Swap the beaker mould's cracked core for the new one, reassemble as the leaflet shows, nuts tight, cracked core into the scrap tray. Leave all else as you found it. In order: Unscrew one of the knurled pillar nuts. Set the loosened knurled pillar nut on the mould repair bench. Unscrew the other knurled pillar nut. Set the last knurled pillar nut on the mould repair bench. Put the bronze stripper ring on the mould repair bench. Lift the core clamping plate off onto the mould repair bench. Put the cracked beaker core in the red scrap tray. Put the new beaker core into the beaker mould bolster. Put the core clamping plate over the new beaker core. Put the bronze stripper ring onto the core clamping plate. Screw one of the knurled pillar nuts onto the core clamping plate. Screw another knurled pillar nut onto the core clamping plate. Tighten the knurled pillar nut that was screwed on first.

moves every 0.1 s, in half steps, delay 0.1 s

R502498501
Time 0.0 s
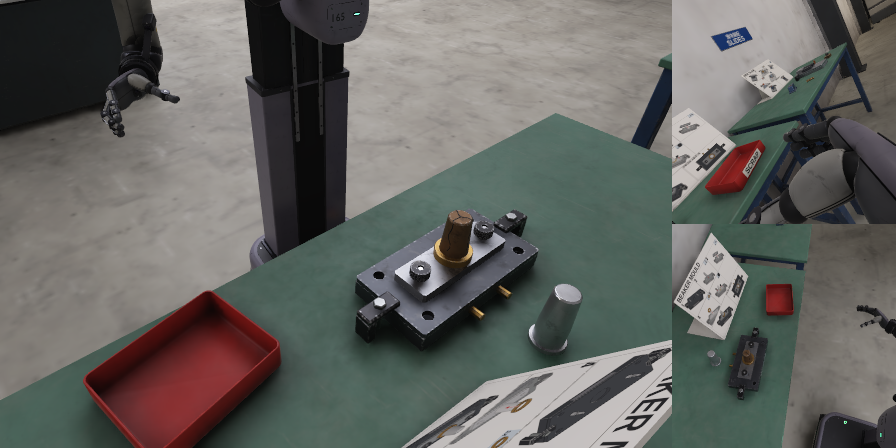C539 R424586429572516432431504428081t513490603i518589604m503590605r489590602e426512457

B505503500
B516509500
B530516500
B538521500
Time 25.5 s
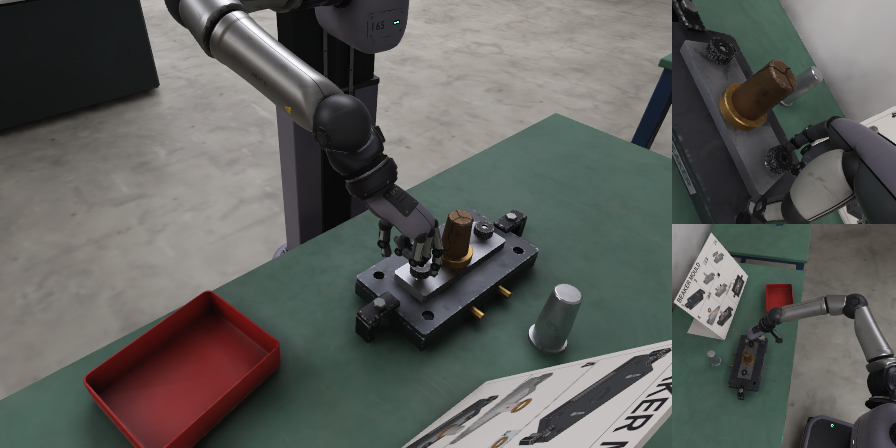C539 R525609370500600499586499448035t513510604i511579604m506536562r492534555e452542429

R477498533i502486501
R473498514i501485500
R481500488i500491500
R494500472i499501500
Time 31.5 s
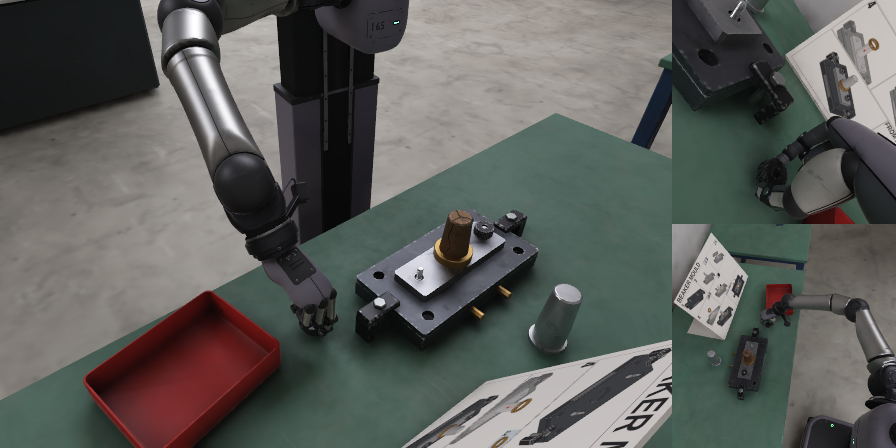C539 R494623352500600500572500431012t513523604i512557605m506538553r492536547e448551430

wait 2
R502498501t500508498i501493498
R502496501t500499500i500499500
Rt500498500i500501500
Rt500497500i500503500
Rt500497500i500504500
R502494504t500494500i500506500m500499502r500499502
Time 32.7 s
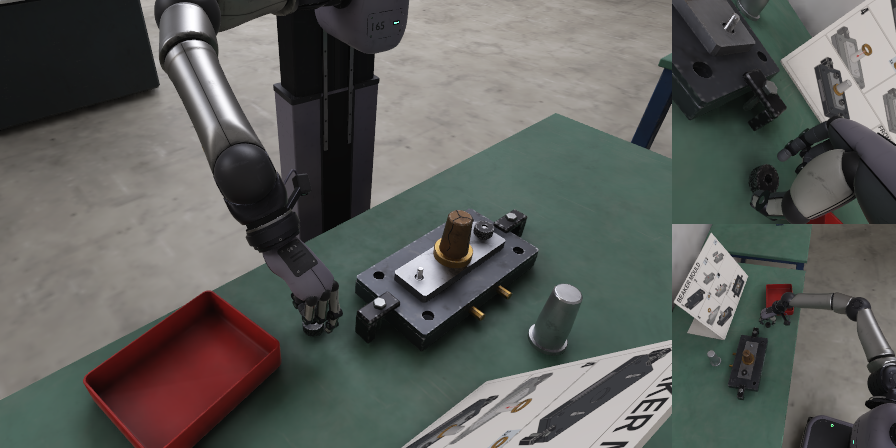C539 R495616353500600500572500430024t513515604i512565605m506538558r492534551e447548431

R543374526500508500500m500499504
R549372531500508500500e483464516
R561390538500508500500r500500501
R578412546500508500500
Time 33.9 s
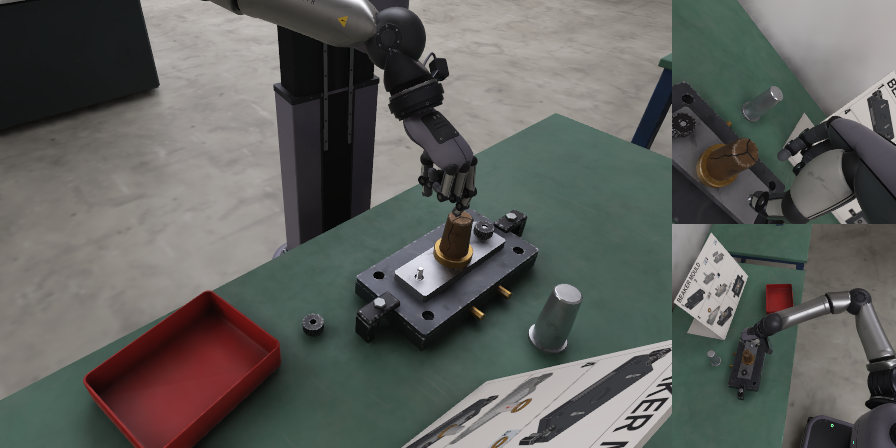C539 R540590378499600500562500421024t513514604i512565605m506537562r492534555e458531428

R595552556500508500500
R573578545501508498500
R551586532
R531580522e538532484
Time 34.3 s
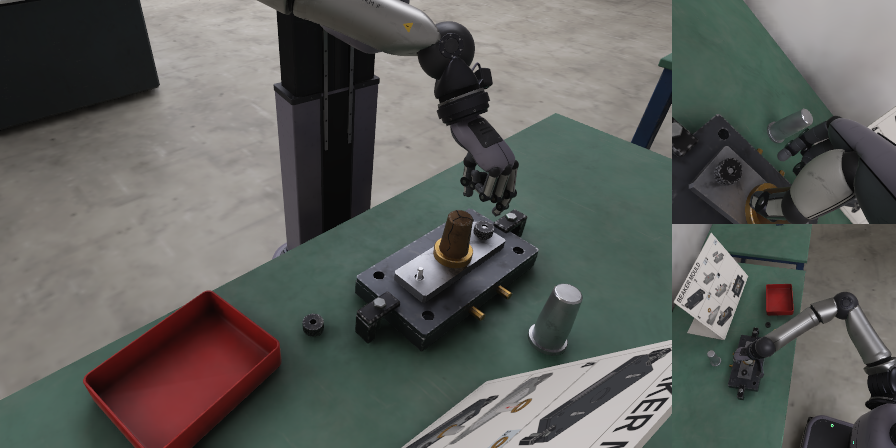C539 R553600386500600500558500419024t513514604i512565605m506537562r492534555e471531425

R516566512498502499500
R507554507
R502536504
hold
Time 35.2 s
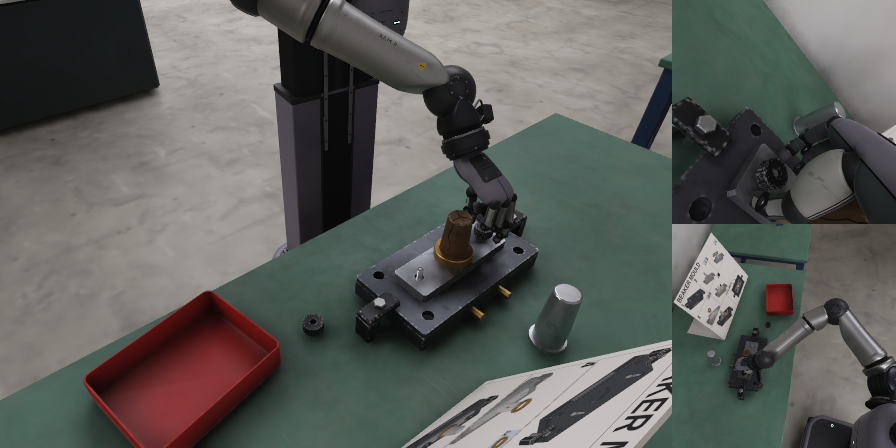C539 R555611387500600500557500418023t513515604i512564605m506537562r492534555e474536423

Ri501488500
Rt500503500i500496500
Rt500507498i501492498r500500499
Rt501517494i502482493m500500497r500500498
Rt502526490i504474489
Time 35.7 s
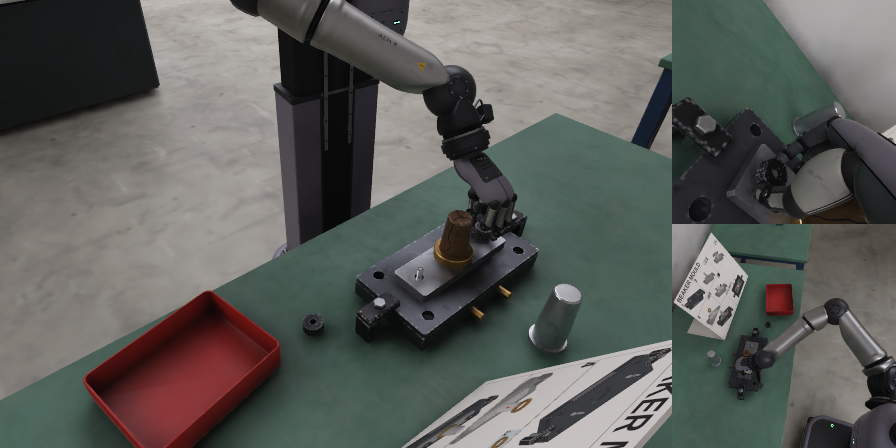C539 R555611387500600500557500418012t513522604i512557605m506537561r492534554e474536423

Rr500500498
Rt502527490i504474489m500500497r500500498
Rr500500498
Rt505526490m500500497r500500498
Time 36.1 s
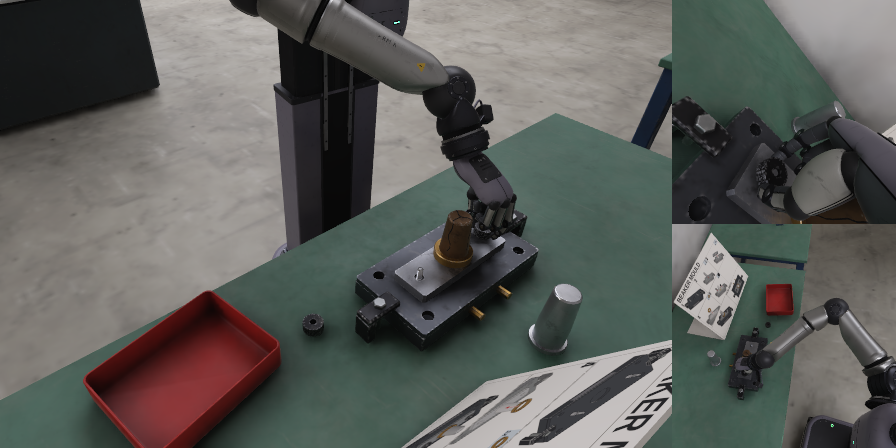C539 R555611387500600500557500418011t510523604i516556605m506537557r492534552e474536423

hold
R502496501500498500500t507527490i501474489m500500498r500500498
R502496501500484500500
R502498501502470501500t508527489m500500498r500500498
R500498500502458501500
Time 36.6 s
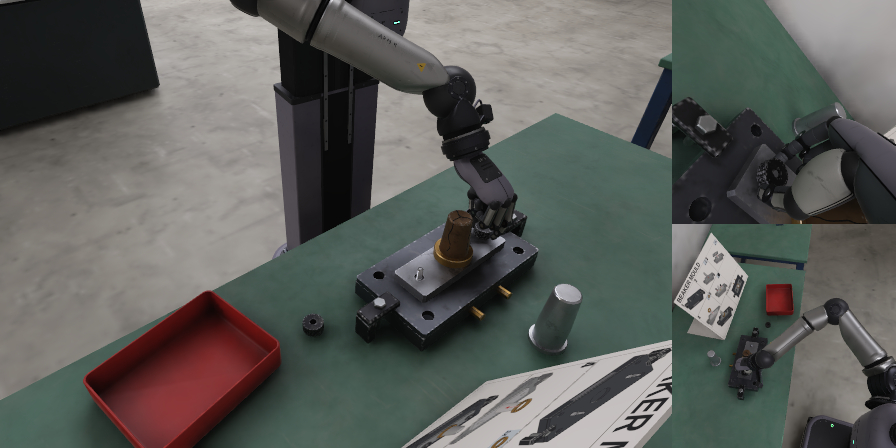C539 R555611387500600500561500421011t512522604i513556605m506537555r492534550e473536423

R501498503500454500500
R501498503500452500500t503527489i505475490m500501499r500501499
R502498504500452500500
R502496504500450500500
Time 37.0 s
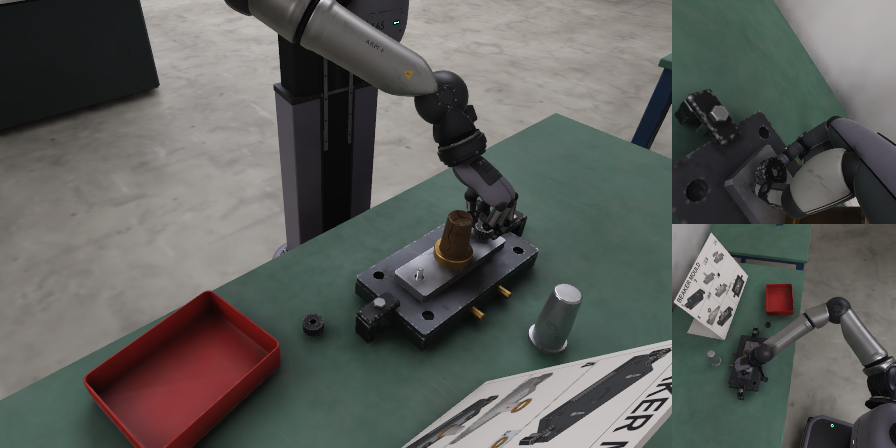C539 R555611387499600501579501439011t516523604i512556605m506537553r492534548e472536423

R502496504498452499500
R501496503498466499500t500526489i505474489r500501499
R501498503498480499500
hold
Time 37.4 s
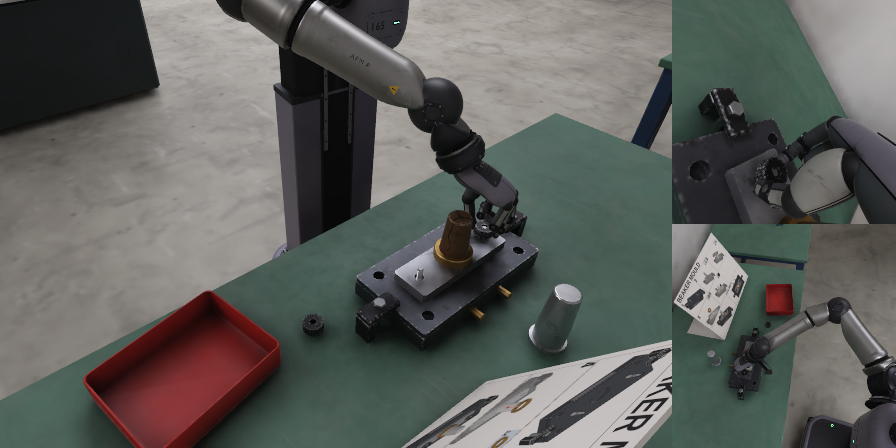C539 R555611387500600500591500459011t515523604i512556605m506538553r492535547e470538423

hold
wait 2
R503496502t500514496i502486496
Rt499500500i500499500
R501496506496504502500t500499500i500502500
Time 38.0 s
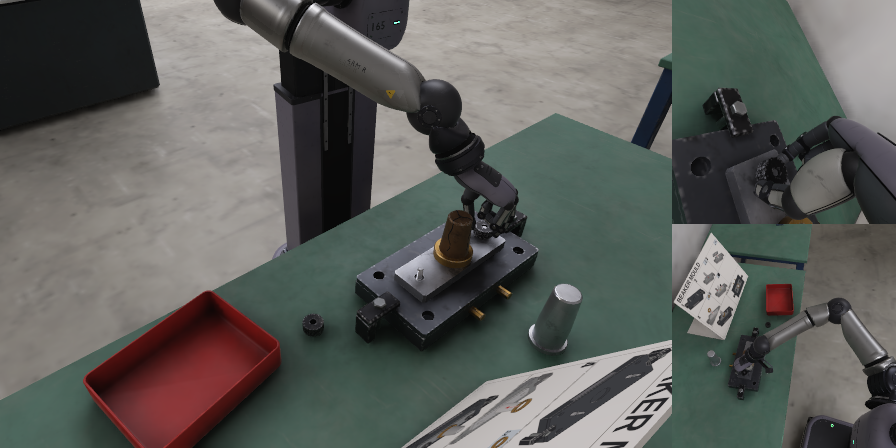C539 R555611387500600500592500461012t515522604i512556605m506538553r492536547e470539423

R499498506490506505500t500498500i500503500
R494498510482512510500t500498500i500504500e507474504
R489498514475516513500t500492500i500507500m500499502r500499502
R483498520472518515500t499490500i501511500m500500505r500499504
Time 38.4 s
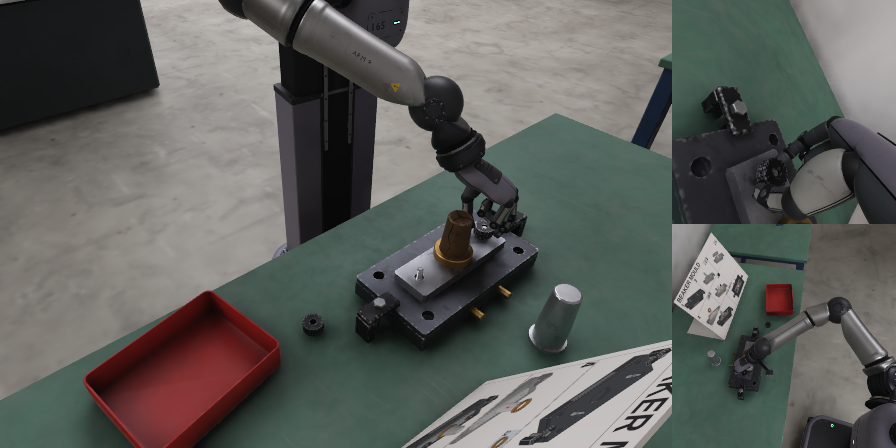C539 R554611388496600494590501457018t515519604i512561605m506538553r492536547e471535424

R478496524470518514500i501511500m500500505r500499504
R484496530478514510500t499496500i501508499m499500505r500499505
R489496538t499498500m499500504r500499504
R488496542i501497500m500499504r500499504
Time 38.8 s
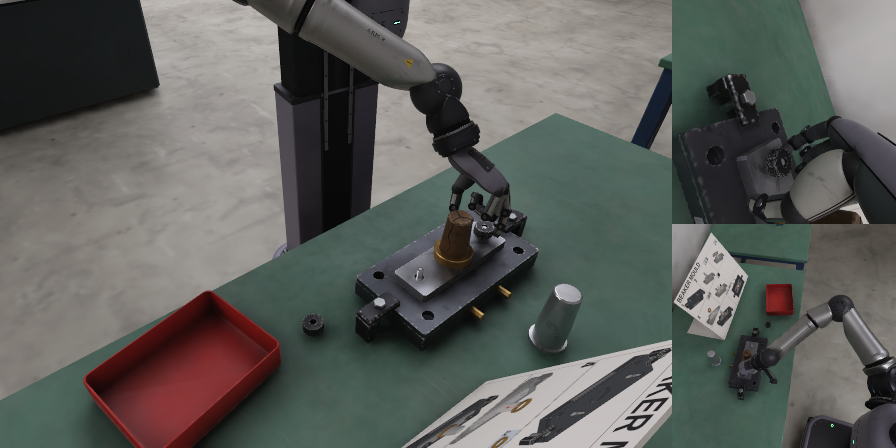C539 R551610391488597480586500449034t514510604i513578605m505537559r492534552e470533424

R482496541i500493501r500500502
R476498523i500490501
R476498504i499488501
R484500481i499489500
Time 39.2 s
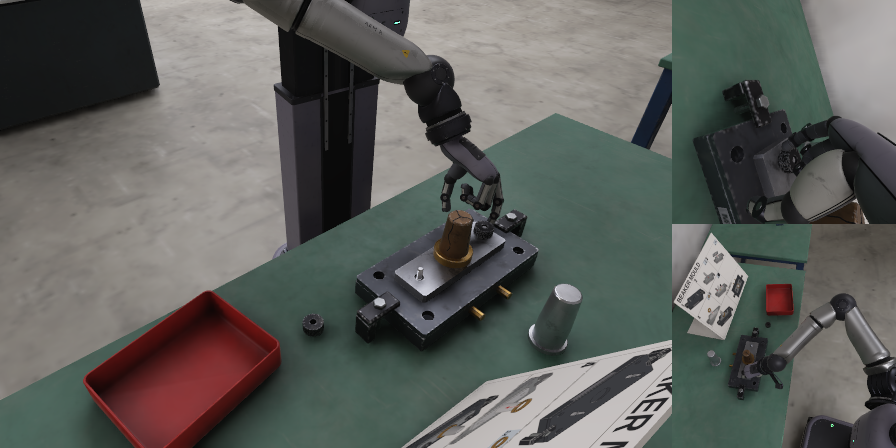C539 R549610396488597479586500449034t513510604i514577605m506536562r492534555e467532425

R491500466i499489500
R496502457i498494500
R498502454i497500500
R508502453i497508501
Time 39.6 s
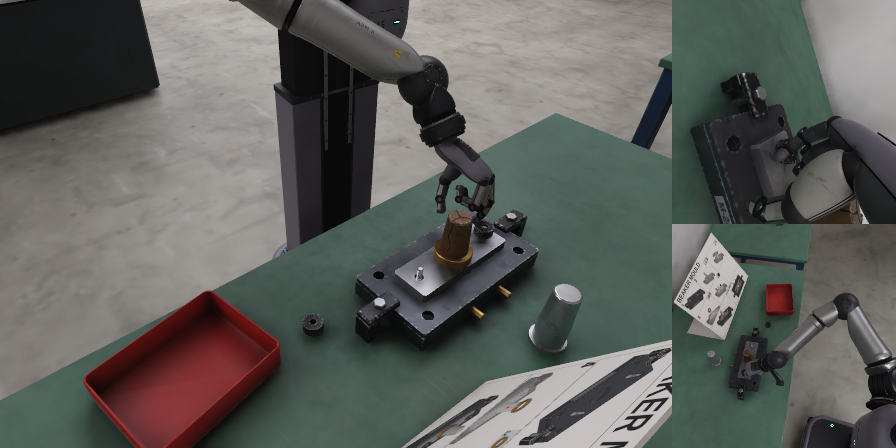C539 R547610393488597479586500449024t513510604i515556604m506536562r492534555e467532425

R519502458i496514502
R527504475i497519502
R530504497i497521501
R521502520i499517499
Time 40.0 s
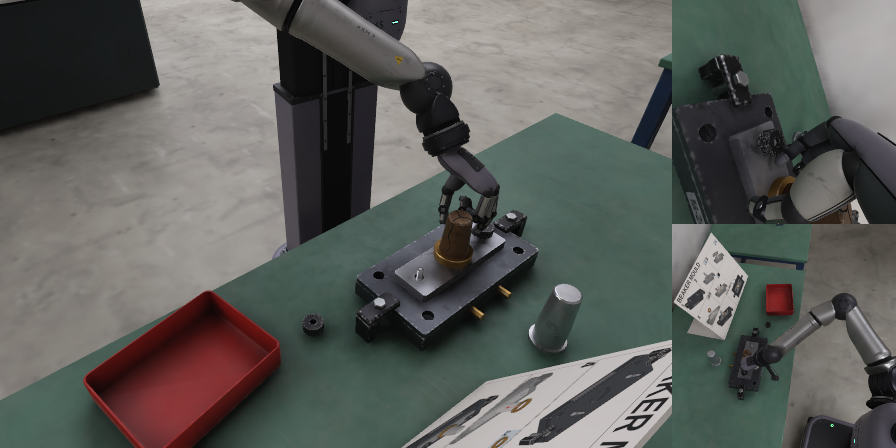C539 R549610387488597479585500448029t513510604i511566606m506536562r492534555e471532425

R508498533i501504500
R499496539i502496500
R497498538i502493501
R494498541i502490501
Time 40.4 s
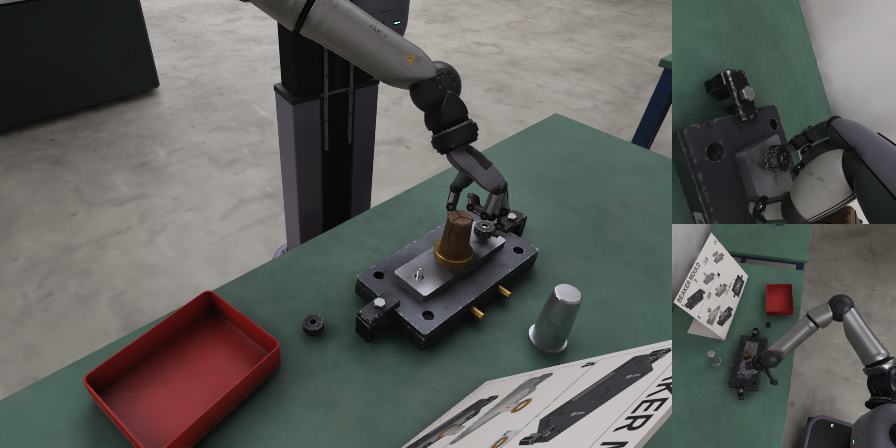C539 R551610391488597479585500448035t513510604i511579604m506536562r492534555e471532425

R484498542i502486501
R475498525i501484500
R475500503i500485500
R484500481i500492499
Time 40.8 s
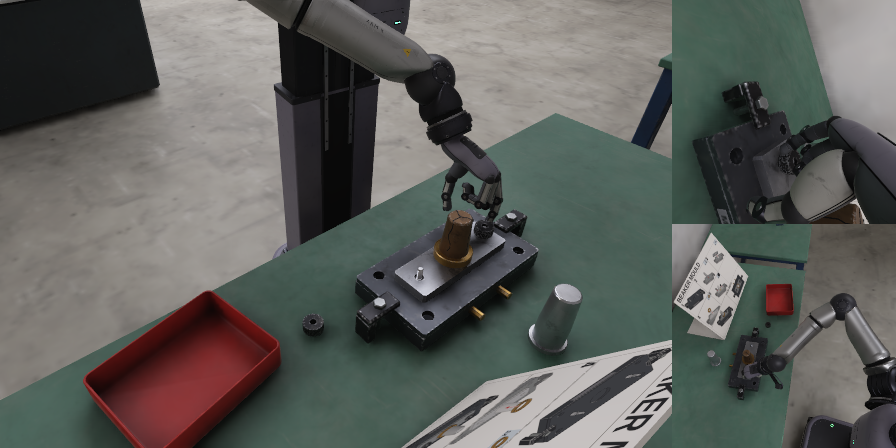C539 R549610396488597479586500448029t513510604i513567605m506536562r492534555e467532425

R496500469i500502500
R502498466i500505500
R503498462i498510501e507506497
R510500457i497514501
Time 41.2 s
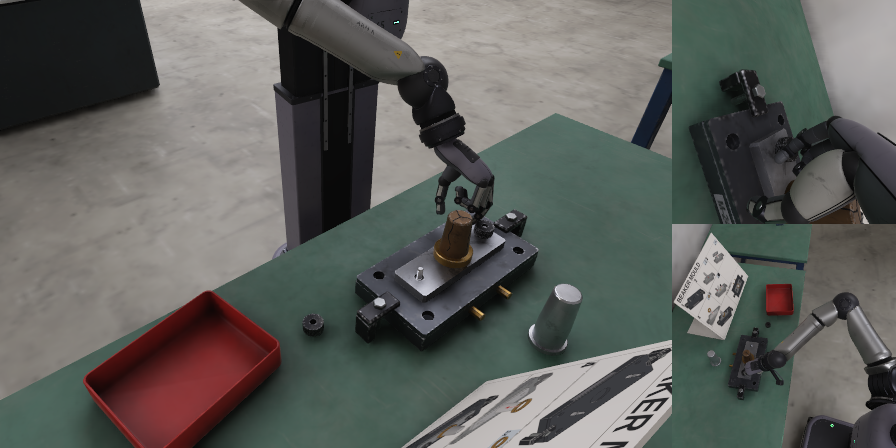C539 R547610393488597479586500449024t513510604i515556604m506536562r492534555e467532425

R520500456i497519501
R530502474i497523501
R532504498i498524500
R520502522i499514499
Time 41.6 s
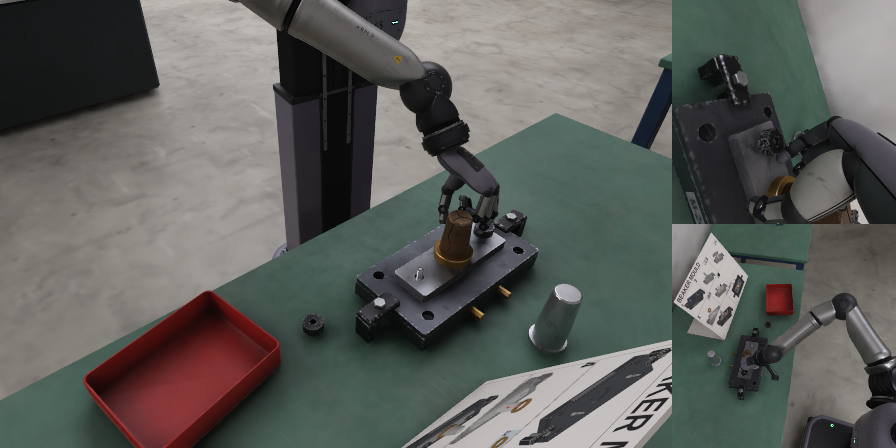C539 R549610387488597480586500448032t513510604i511572605m506536562r492534555e471532425

R505498534i501497500
R499496539i502491501
R499498539i502490501
R494498541i502489501
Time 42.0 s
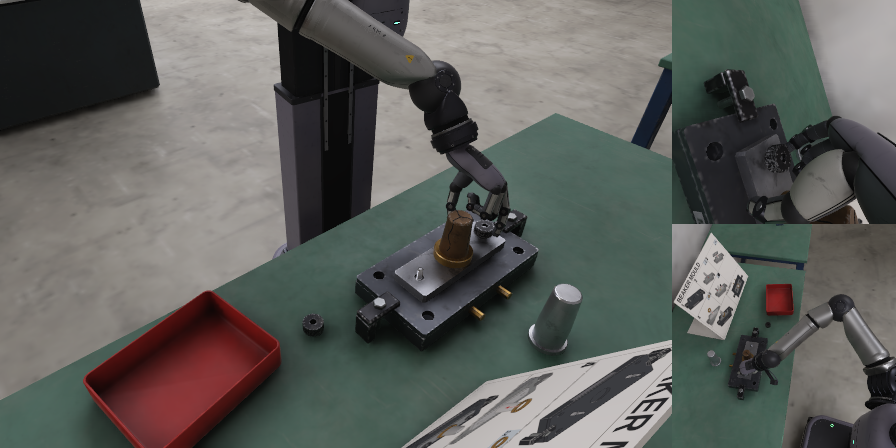C539 R551610391488597479585500448035t513510604i511579604m506536562r492534555e471532425

R482498541i502486501
R475498525i501485501
R475500503i500486500
R486500482i499493499
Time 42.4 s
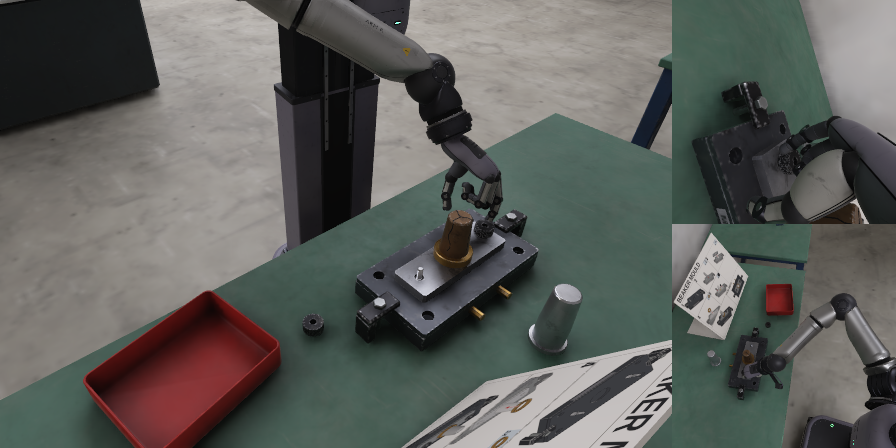C539 R549610396488597479586500448029t513510604i514567606m506536562r492534555e467532425

R496500469i499502500
R502498466i499505500
R503498462i499510501
R511500455i498514501
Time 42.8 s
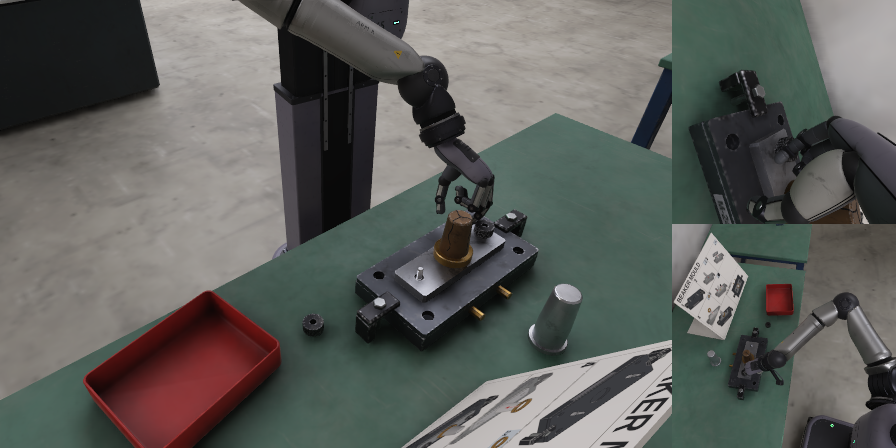C539 R547610393488597479586500449024t513510604i514556604m506536562r492534555e467532426

R520500456i497519501
R530502474i497523501
R533504499i498524500
R520502522
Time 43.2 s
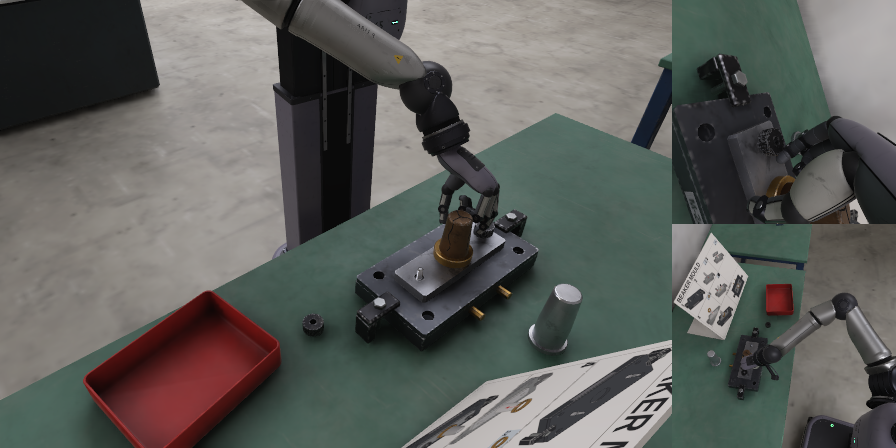C539 R549610387488597480586500448032t513510604i511572605m506536562r492534555e471531425

R504498535i501497500
R497496538i501492501
R499498539i501491501
R494500541i502490501
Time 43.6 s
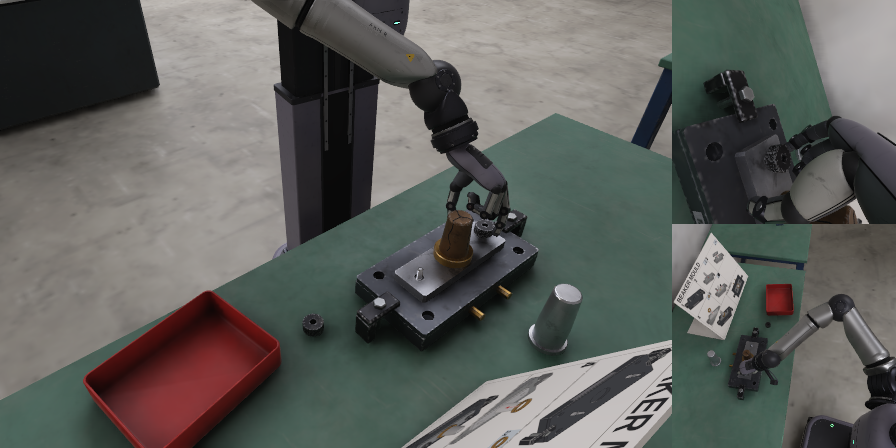C539 R551610391488597479585500448035t513510604i511579605m506536562r492534555e471531425

R484498542i502487501
R474498526i502485500
R475498503i500485500e475508503
R484500481i499492499
